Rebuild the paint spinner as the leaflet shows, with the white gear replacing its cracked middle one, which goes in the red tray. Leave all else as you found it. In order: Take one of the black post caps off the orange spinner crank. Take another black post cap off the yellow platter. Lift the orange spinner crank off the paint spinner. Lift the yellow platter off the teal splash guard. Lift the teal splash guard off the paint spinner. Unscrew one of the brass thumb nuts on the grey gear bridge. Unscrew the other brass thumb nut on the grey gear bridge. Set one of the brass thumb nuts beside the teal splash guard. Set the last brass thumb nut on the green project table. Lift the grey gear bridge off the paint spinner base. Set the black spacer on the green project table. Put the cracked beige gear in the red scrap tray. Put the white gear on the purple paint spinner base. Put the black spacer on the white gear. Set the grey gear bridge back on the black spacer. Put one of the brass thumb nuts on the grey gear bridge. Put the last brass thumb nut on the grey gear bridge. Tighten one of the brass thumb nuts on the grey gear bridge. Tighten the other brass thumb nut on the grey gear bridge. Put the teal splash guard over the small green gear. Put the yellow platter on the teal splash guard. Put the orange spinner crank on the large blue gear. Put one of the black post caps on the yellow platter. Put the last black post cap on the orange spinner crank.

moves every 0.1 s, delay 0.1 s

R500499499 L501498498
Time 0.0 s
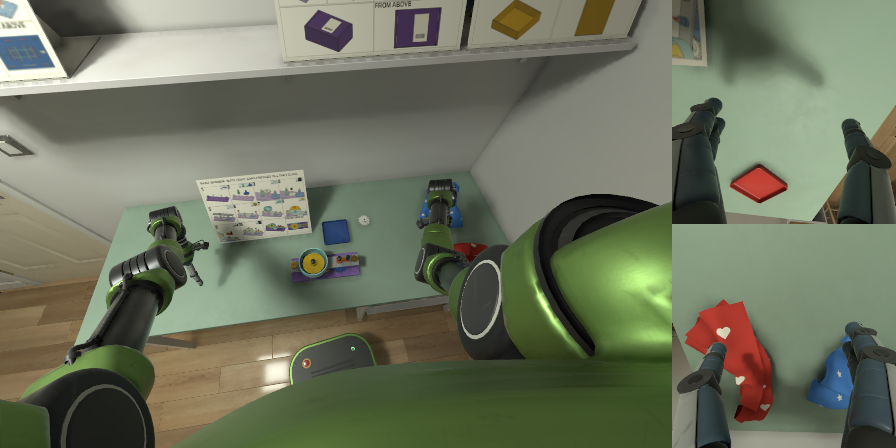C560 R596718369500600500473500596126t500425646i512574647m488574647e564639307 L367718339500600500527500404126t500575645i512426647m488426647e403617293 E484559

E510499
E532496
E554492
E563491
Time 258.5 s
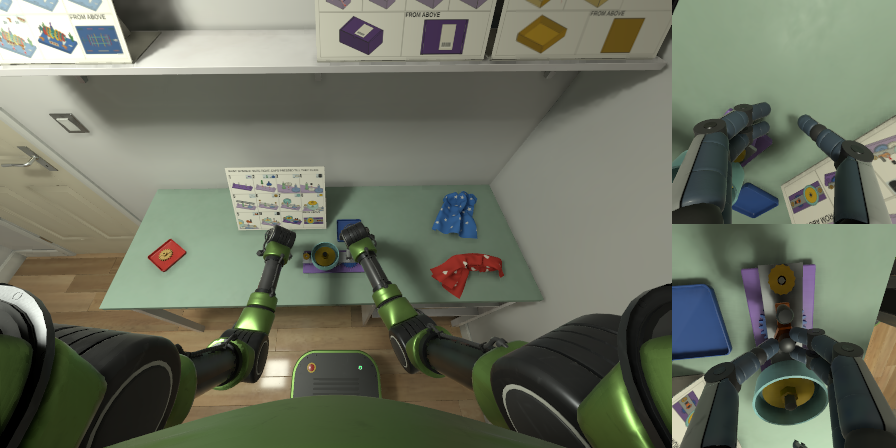C557 R514721363500600493504493400011t500486645i512515647m488513646e546649270 L444722362500600500434500576030t500524646i512477647m488477646e446650264 E500557

Rt500491500i500509499m500510500
Rt500493501i500507500m500507500
Ri500503500
Rm500501500
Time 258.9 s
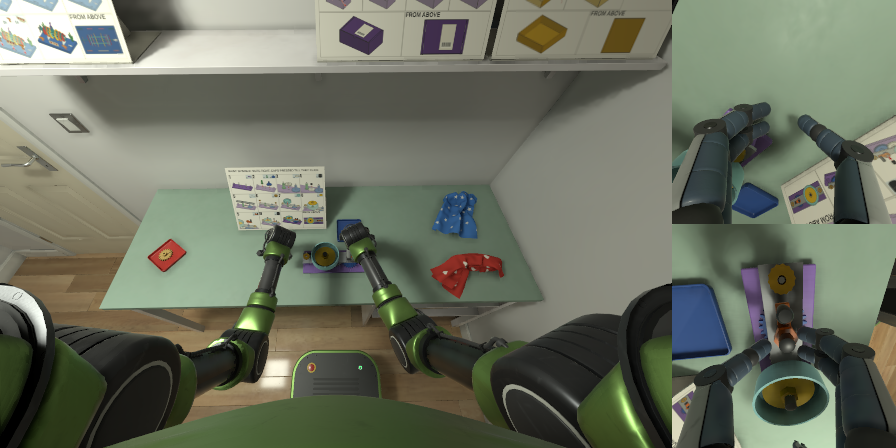C557 R514721363500600493505493400029t500477645i512523646m488523646e546649270 L444722362500600500434500576030t500524646i512477647m488477646e446650264 E500557

R501492499
R502479499
R511471499501502500500
R527472498502506499500
R544481498502510499500
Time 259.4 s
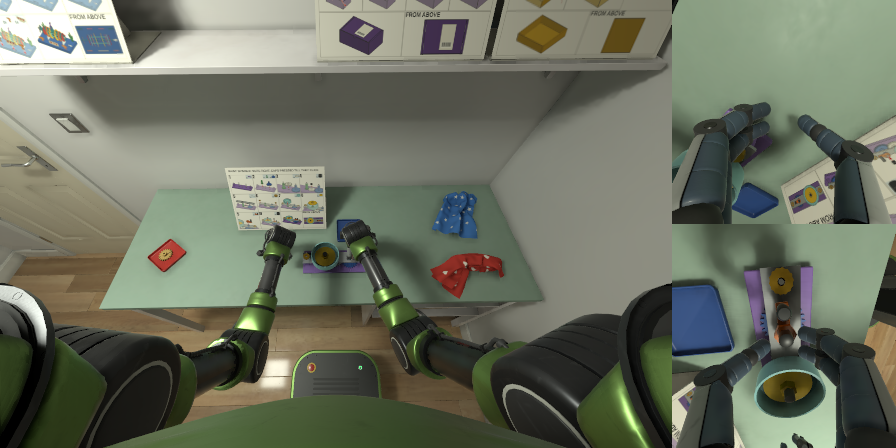C557 R515716363500600493504493400030t500476645i512523647m488523646e547649269 L444722362500600500434500576030t500524646i512477647m488477646e446650264 E500557

R556492498503512499500 L501499499
R562502498503513500500
R564510497503514500500
R564514497504514500500
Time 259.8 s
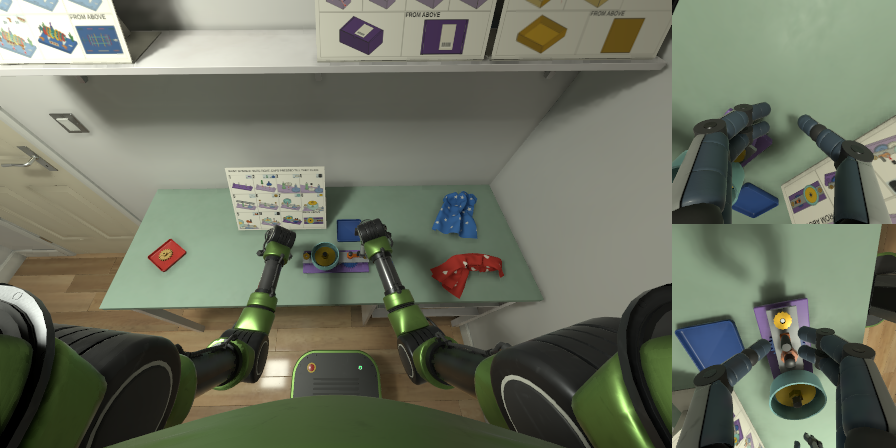C557 R530712363500600496493496400030t500476645i512523647m488523646e551650264 L444722362500600500434500576030t500524646i512477647m488477646e446650264 E500557

R563517497504514499500
R552515497503511499500
R534510498502507499500
hold
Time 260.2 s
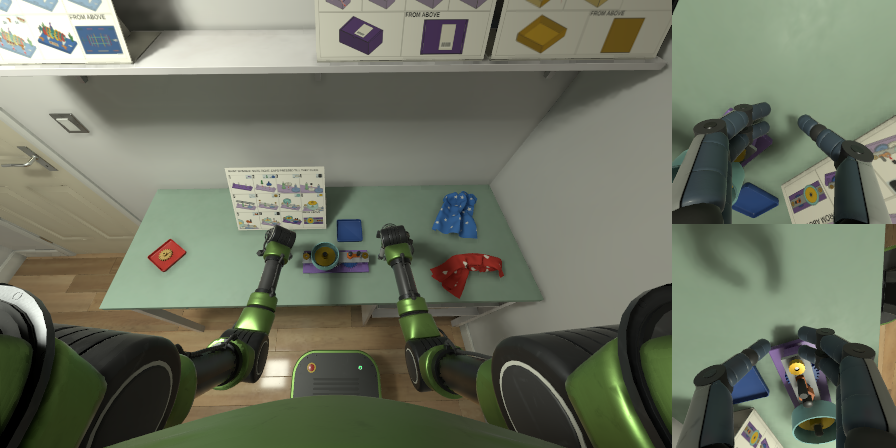C557 R550717363499600500478499403030t500476645i512523647m488523646e554651260 L444722362500600500434500576030t500524646i512477647m488477646e446650264 E500557

hold
hold
hold
hold
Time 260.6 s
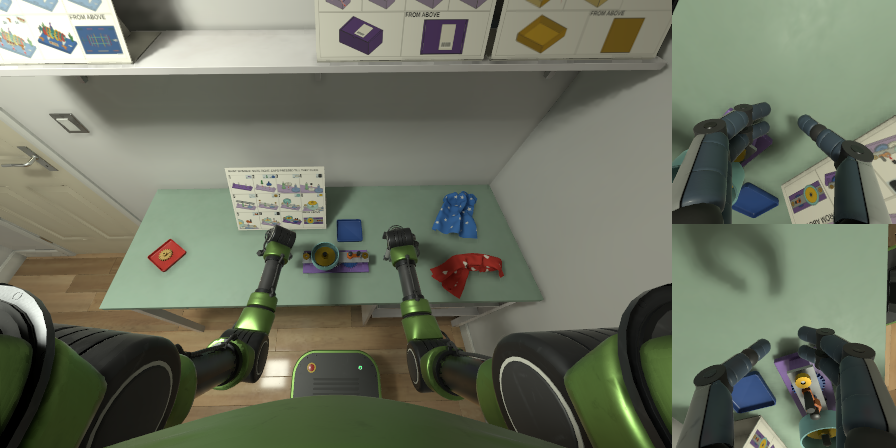C557 R554718363500600500475500403030t500476645i512523647m488523646e554651260 L444722362500600500434500576030t500524646i512477647m488477646e446650264 E500557

hold
R500499499
hold
hold
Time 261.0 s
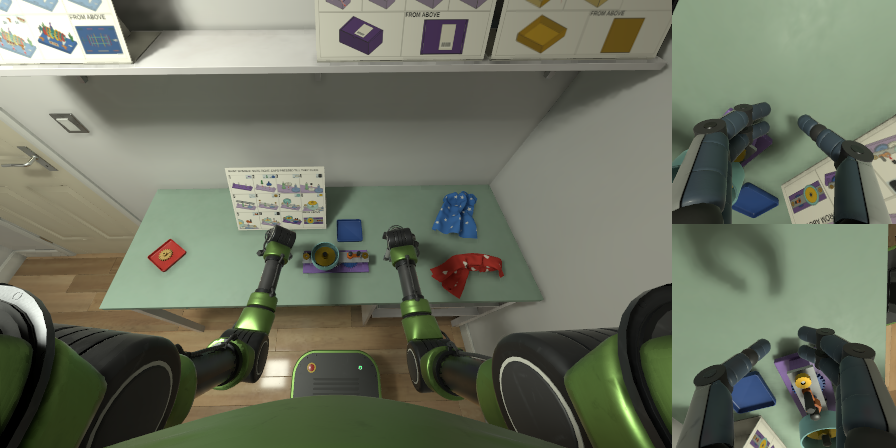C557 R554718363500600500475500403030t500476645i512523647m488523646e554651260 L444722362500600500434500576030t500524646i512477647m488477646e446650264 E500557

hold
hold
hold
hold
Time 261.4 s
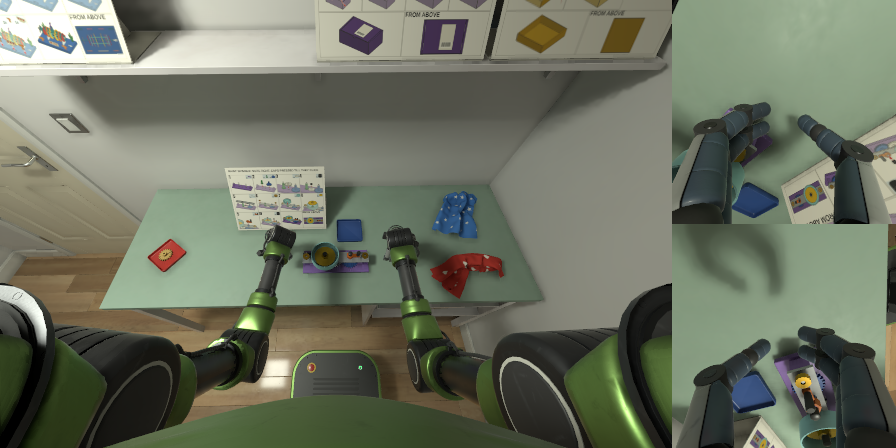C557 R554718363500600500475500403030t500476645i512523647m488523646e554651260 L444722362500600500434500576030t500524646i512477647m488477646e446650264 E500557

done
